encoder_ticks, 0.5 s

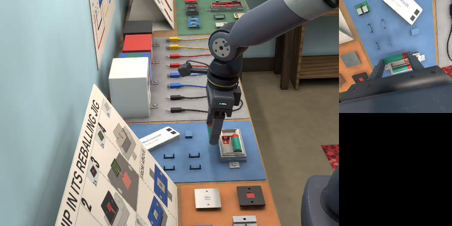R joints 24 13 112 2 46 -33, 376 -136 72, 15 -4 -99, 12 -99 6, 64. Torso joints 399. Camera 349 830 695, 11 -85 -51, -99 -11 -4
2325,2200,3326,2073,2568,1671,64,399

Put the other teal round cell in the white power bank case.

2366,2233,3331,2049,2620,1653,60,399
